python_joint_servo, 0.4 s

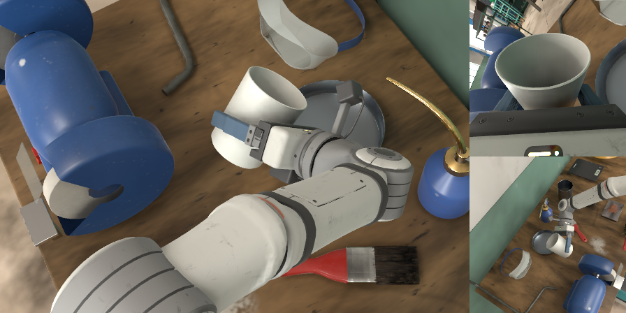R joints -15 56 78 70 78 99, 613 364 106, -32 87 -38, 69 -6 -72, 83. Torso joints 554. Camera 447 -74 915, 14 44 -89, 88 -47 -9
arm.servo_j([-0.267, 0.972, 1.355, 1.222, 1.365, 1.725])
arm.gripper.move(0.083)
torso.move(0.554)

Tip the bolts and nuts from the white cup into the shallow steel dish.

arm.servo_j([-0.233, 0.971, 1.414, 1.285, 1.370, 1.902])
arm.gripper.move(0.073)
